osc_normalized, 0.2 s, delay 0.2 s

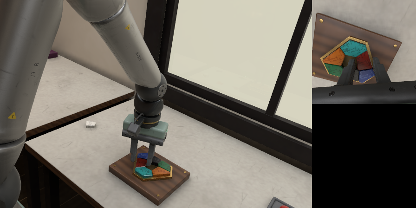R 421 -40 51, 0 0 -100, -40 92 0, 35. Camera -86 -412 544, 73 51 -45, 62 -78 13

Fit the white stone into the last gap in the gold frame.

[0.048, 0.230, 0.011, 0.000, -0.001, 0.091, 0.19]
